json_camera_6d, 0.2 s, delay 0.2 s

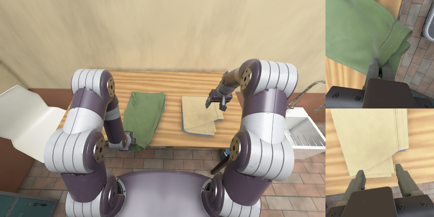R 285 -18 787, 0 46 89, 100 1 0, 67. L -180 182 792, 1 23 97, -4 97 -23, 10. Base. Camera 1608, 0 -60 -80
{"right": {"position": [0.285, -0.018, 0.787], "rotation": [0.011, -0.888, 0.459, 1.000, 0.011, -0.002], "gripper": 0.067}, "left": {"position": [-0.180, 0.182, 0.792], "rotation": [0.999, 0.037, -0.017, -0.040, 0.972, -0.230], "gripper": 0.010}, "base": [0.000, 0.000, 0.000]}

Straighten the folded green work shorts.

{"right": {"position": [0.285, -0.018, 0.787], "rotation": [0.010, -0.888, 0.461, 1.000, 0.011, -0.002], "gripper": 0.067}, "left": {"position": [-0.180, 0.213, 0.810], "rotation": [0.999, 0.049, -0.011, -0.050, 0.986, -0.157], "gripper": 0.005}, "base": [0.000, 0.000, -0.001]}
